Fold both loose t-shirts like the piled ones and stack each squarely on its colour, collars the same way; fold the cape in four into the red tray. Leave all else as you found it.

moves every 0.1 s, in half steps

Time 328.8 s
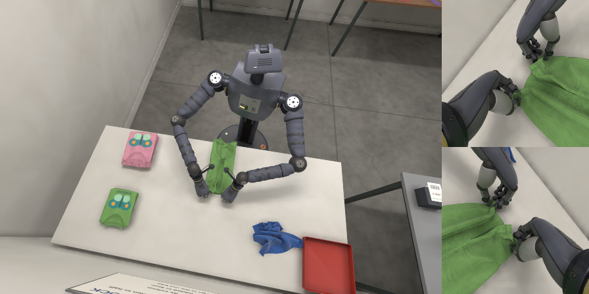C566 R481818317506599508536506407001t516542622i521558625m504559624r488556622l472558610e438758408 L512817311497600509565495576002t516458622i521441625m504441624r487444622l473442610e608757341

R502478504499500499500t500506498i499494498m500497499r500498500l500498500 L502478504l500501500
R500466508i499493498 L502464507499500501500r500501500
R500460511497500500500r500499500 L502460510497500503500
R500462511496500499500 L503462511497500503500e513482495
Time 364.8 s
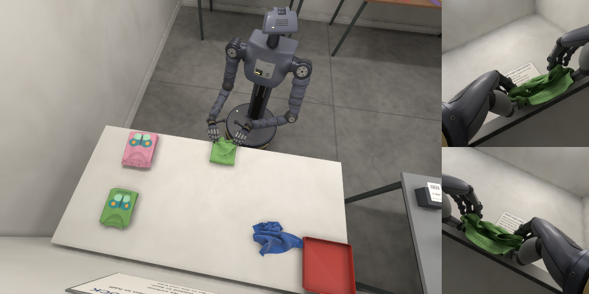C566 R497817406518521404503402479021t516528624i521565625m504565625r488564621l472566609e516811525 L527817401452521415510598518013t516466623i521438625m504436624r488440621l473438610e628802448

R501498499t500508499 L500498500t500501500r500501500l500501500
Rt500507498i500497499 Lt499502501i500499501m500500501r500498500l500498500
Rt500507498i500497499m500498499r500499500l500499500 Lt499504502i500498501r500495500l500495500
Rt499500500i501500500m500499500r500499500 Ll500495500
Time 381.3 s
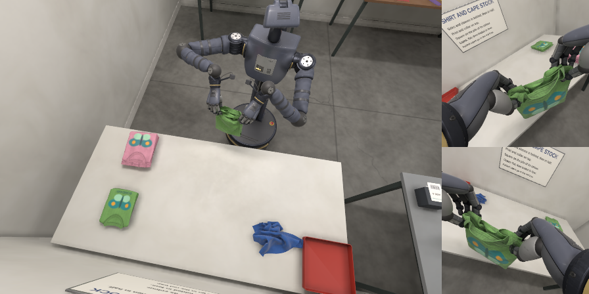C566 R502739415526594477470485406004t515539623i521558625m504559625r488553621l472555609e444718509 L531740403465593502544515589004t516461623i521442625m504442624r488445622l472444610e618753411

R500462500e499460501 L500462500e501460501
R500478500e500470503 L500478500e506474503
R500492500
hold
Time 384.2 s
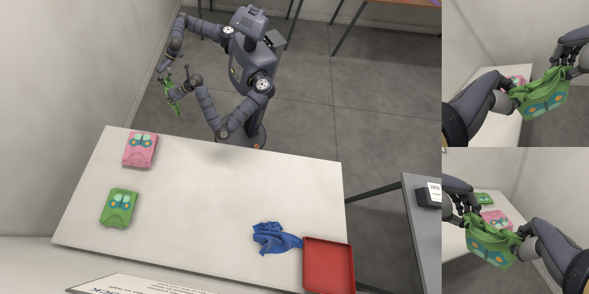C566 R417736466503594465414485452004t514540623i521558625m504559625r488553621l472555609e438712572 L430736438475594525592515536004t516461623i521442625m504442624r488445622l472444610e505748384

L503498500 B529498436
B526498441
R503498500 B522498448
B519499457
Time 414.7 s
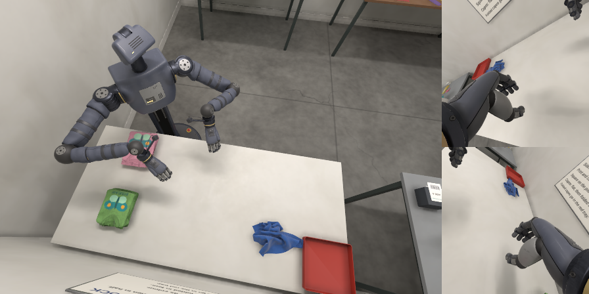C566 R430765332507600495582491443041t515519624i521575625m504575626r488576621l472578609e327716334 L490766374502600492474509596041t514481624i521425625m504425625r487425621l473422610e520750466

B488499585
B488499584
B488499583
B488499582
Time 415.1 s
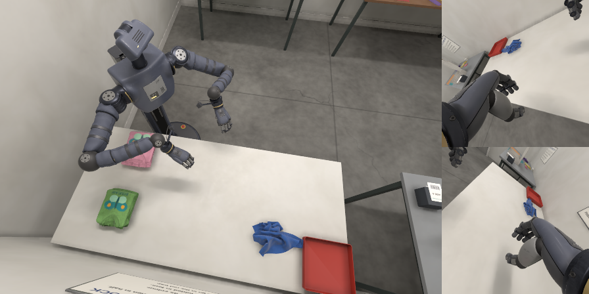C566 R457766351508600497593491465041t515519624i521575625m504575626r488576621l472578609e357716326 L504766406504600492450509586041t514481624i521425625m504425625r487425621l473422610e510750503

B489499580
B489499578
B490499575
B490499571
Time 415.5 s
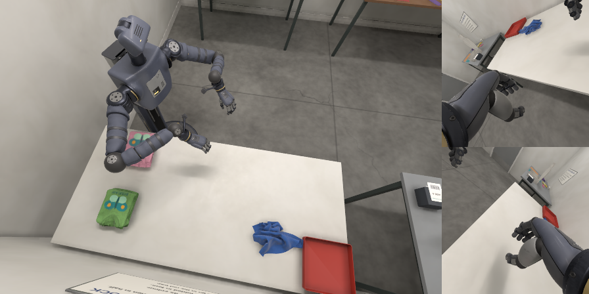C566 R478765373509600499599491488041t515519624i521575625m504575626r488576621l472578609e386716326 L510765438506600494431509572041t514481624i521425625m504425625r487425621l473422610e493750534

B491499566
B491499561
B492499556
R499500499 B493499550
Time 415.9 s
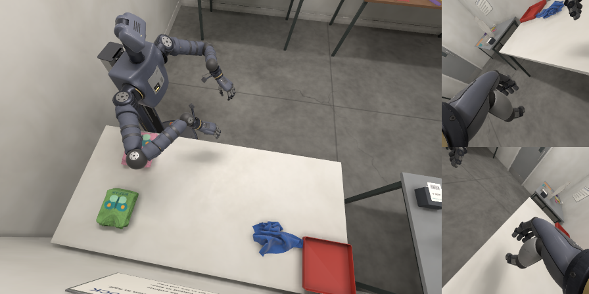C566 R490765394509600501599491507041t515519624i521575625m504575626r488576621l472578609e408716330 L509765464507600495419509558041t514481624i521425625m504425625r487425621l473422610e474750555

L500500497 B494499544
R500500497 B494499538
B495499532
B497499524
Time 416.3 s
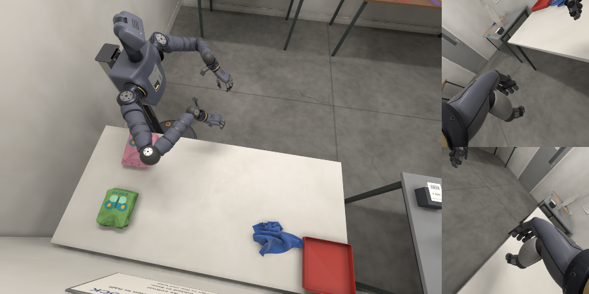C566 R495765408509600502598491519041t515519624i521575625m504575626r488576621l472578609e421716335 L506766480508600496413509548041t514481624i521425625m504425625r487425621l473422610e461750566

B498499517
R500500497 L501500496500502500500 B499499510
hold
B504499500
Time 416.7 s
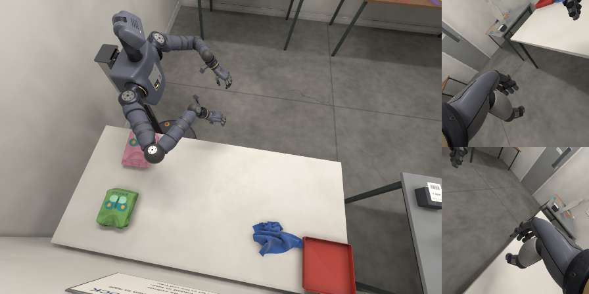C566 R496765412509600502597491522041t515519624i521575625m504575626r488576621l472578609e425716337 L505765484508600496412509546041t514481624i521425625m504425625r487425621l473422610e457751569

B510499500
B517499501
B523500503
B528500505
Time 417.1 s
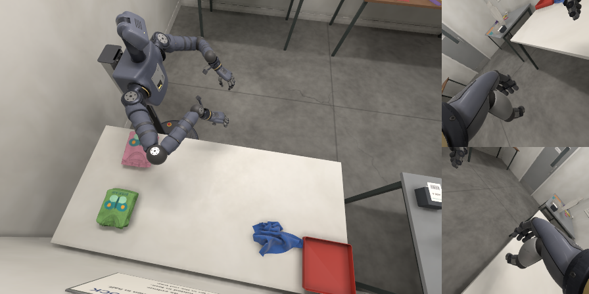C566 R502765410509600502597491521041t515519624i521575625m504575626r488576621l472578609e430716335 L512765482508600496412509547041t514481624i521425625m504425625r487425621l473422610e465751567

B534500505
B539500505
B544500505
B549500504
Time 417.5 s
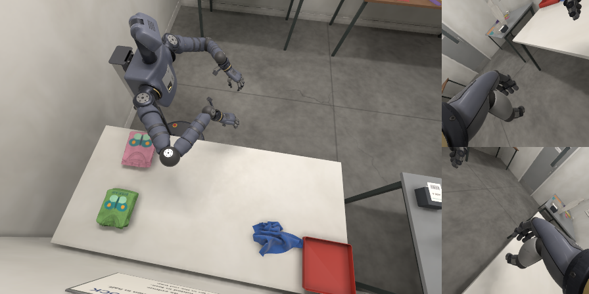C566 R518765408509600502597491521041t515519624i521575625m504575626r488576621l472578609e447716333 L528765479508600496412509547041t514481624i521425625m504425625r487425621l473422610e481751564

B553500504
B557501504
B561501504
B564501502
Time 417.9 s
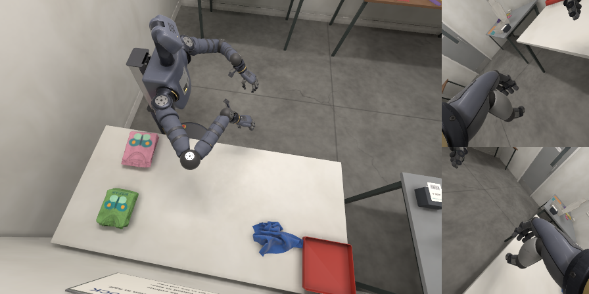C566 R542765405509600502597491522041t515519624i521575625m504575626r488576621l472578609e471716329 L552765476508600496412509546041t514481624i521425625m504425625r487425621l473422610e505751561

B567501501
B570501501
B572501500
B573501499
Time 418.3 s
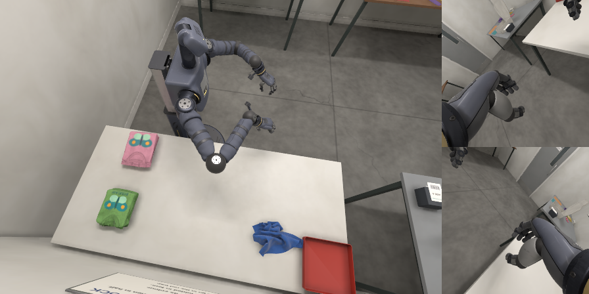C566 R572765401509600502597491522041t515519624i521575625m504575626r488576621l472578609e501716325 L582765472508600496412509546041t514481624i521425625m504425625r487425621l473422610e534751557

B574501498
B574500498
B574500497
B573500499
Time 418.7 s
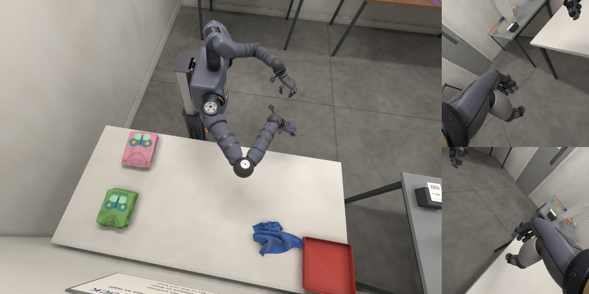C566 R604765395509600502597491521041t515519624i521575625m504575626r488576621l472578609e532716320 L614765467508600496412509546041t514481624i521425625m504425625r487425621l473422610e566751552

B573500500
B571500499
B569500499
B566500499
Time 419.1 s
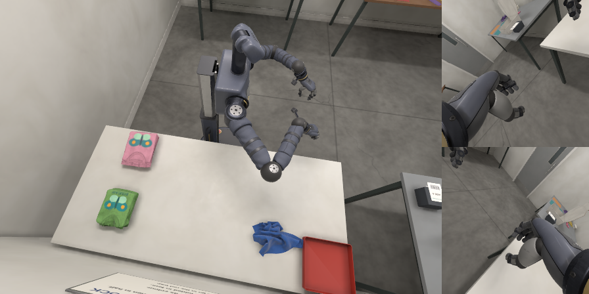C566 R635765391509600502597491521041t515519624i521575625m504575626r488576621l472578609e563716316 L644766462508600496412509547041t514481624i521425625m504425625r487425621l473422610e597751547

B564500499
B560500499
B557500500
B552500500
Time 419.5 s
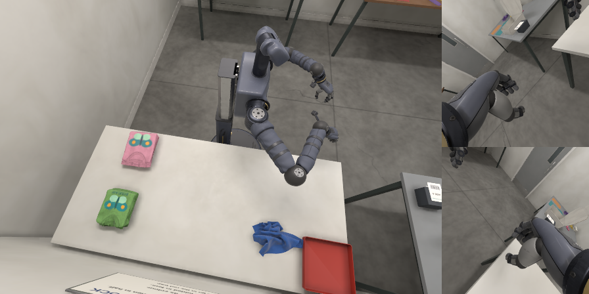C566 R661765387509600502597491521041t515519624i521575625m504575626r488576621l472578609e589716312 L671766458508600496412509547041t514481624i521425625m504425625r487425621l473422610e623751543

B548500499
B543500499
B538500500
B532500500
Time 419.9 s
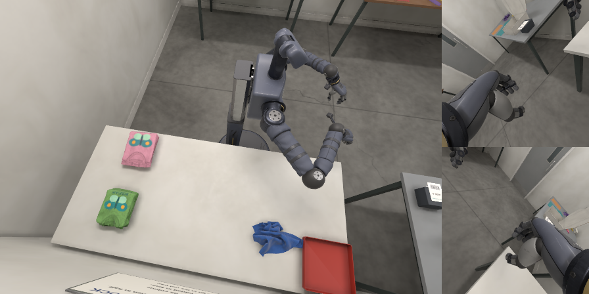C566 R680766383509600502597491521041t515519624i521575625m504575626r488576621l472578609e607716309 L690766455508600496412509547041t514481624i521425625m504425625r487425621l473422610e642750540

B527500500
B521500500
B515500500
B509500500
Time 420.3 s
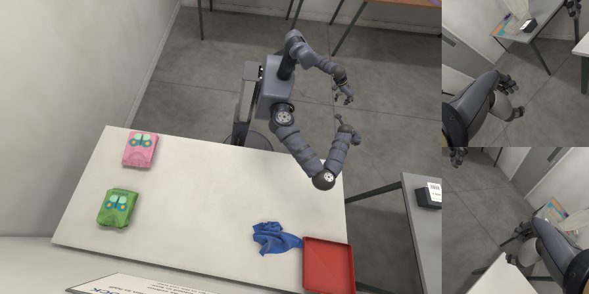C566 R689766382509600502597491521041t515519624i521575625m504575626r488576621l472578609e617716307 L699766454507600496412509547041t514481624i521425625m504425625r487425621l473422610e651751539

B504500499
B502500495
B502500489
B504500482
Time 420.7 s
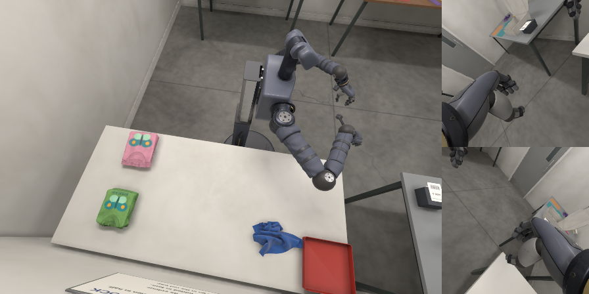C566 R689765381509600502598491520041t515519624i521575625m504575626r488576621l472578609e617716306 L700765452508600496413509548041t514481624i521425625m504425625r487425621l473422610e654750538

B507500475
R500502497 B509500469
B510500463
R500500497500502500500 B511500457
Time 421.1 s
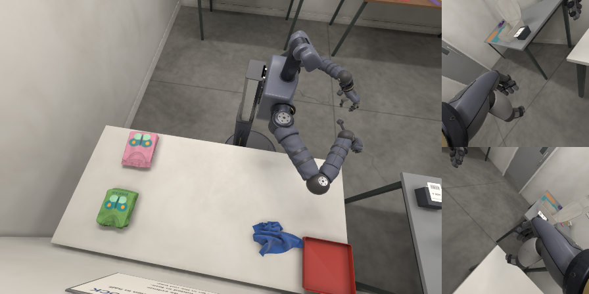C566 R687765369509600501599491511041t515519624i521575625m504575626r488576621l472578609e608716302 L705766440507600495417509555041t514481624i521425625m504425625r487425621l473422610e666751529

L499498499 B513500451
B515500445
B517499439
B518499434
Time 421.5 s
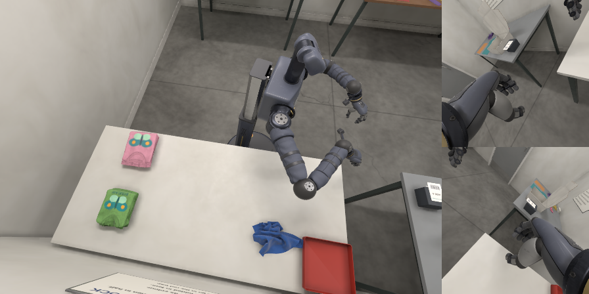C566 R681765350509600499599491494041t515519624i521575625m504575626r488576621l472578609e592716296 L709765416506600494427509568041t514481624i521425625m504425625r487425621l473422610e686750511

R499500499 L500500497 B519499431
B520499428
B521499424
R499500499 L499500499 B521499421
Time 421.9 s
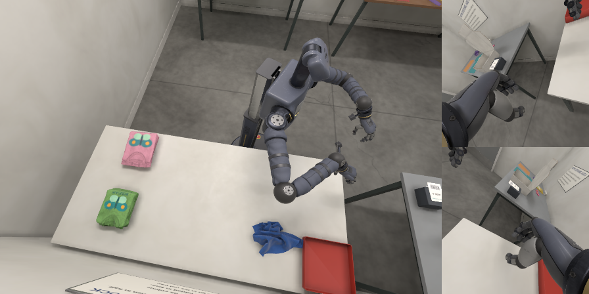C566 R667765326509600498596491473041t515519624i521575625m504575626r488576621l472578609e569716293 L709765385505600493444509582041t514481624i521425625m504425625r487425621l473422610e707751482

B522498418
B523498416
B523498415
B523498415
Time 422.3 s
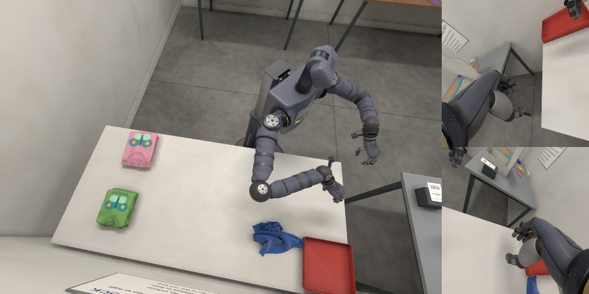C566 R646765302508600496586491450041t515519624i521575625m504575626r488576621l472578609e542716295 L701765349503600492466509594041t514481624i521425625m504425625r487425621l473422610e723751444

B524498415
B524498416
B523498416
B522498418
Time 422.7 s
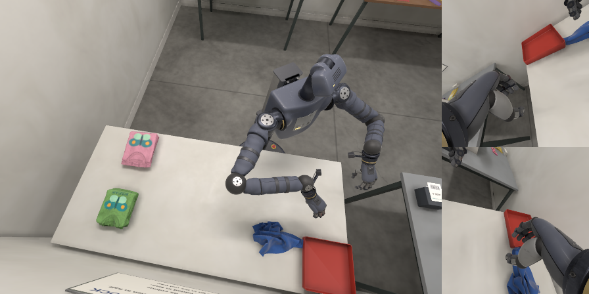C566 R619765285506600494571491430041t515519624i521575625m504575626r488576621l472578609e517716304 L684766316501600491491509599041t514481624i521425625m504425625r487425621l473422610e729751402

B522498421
B521498424
B520498426
B519498430
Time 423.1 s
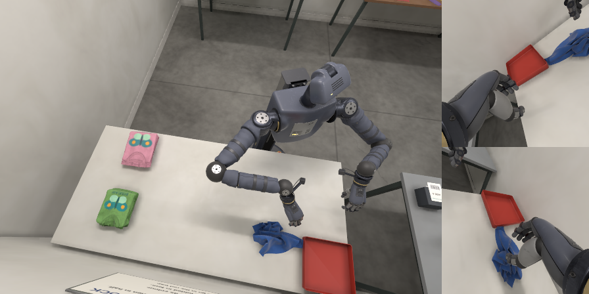C566 R590765275505600492552491415041t515519624i521575625m504575626r488576621l472578609e496716318 L661766290499600491514509599041t514481624i521425625m504425625r487425621l473422610e725751363

B518499435
B517499440
B516499444
L501500501 B514499448
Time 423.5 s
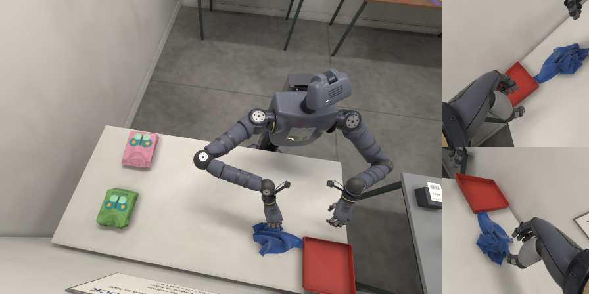C566 R567765273503600492536491407041t515519624i521575625m504575626r488576621l472578609e482716332 L639765274497600492532509594041t514481624i521425625m504425625r487425621l473422610e716751334

L501500501 B512499454
R501500501 B511499460
B509499467
L503500500 B507499474
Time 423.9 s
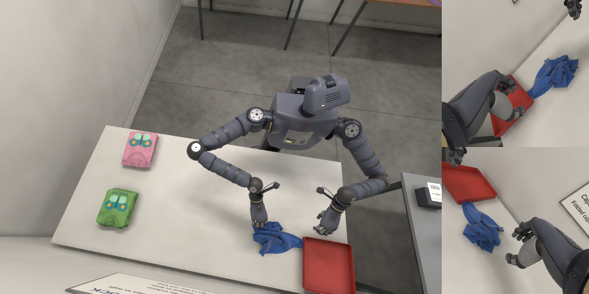C566 R551766273502600491524491403041t515519624i521575625m504575626r488576621l472578609e474716342 L623765266496600492544509590041t514481624i521425625m504425625r487425621l473422610e707751316

R503498500 B505499480
B504499487
R503498500 L501498501 B502499494
hold
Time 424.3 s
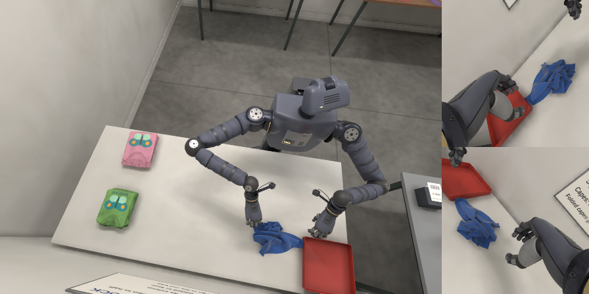C566 R546765274502600491520491402041t515519624i521575625m504575626r488576621l472578609e472716346 L618765263496600492547509588041t514481624i521425625m504425625r487425621l473422610e703751310

hold
L501500501
hold
hold
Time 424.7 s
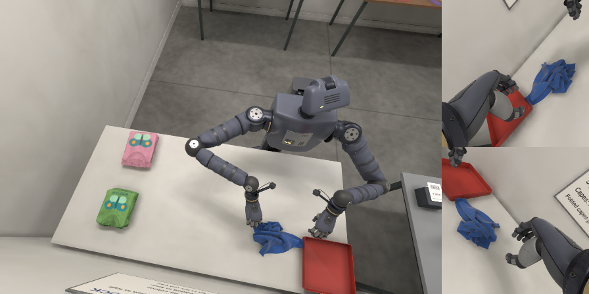C566 R546765274502600491520491402041t515519624i521575625m504575626r488576621l472578609e472716346 L618765263496600492547509588041t514481624i521425625m504425625r487425621l473422610e703750310

hold
hold
R501504496500512500500l500499500 B500500500
R501510490501524499500t500501500r500499500
R504514487501528499500
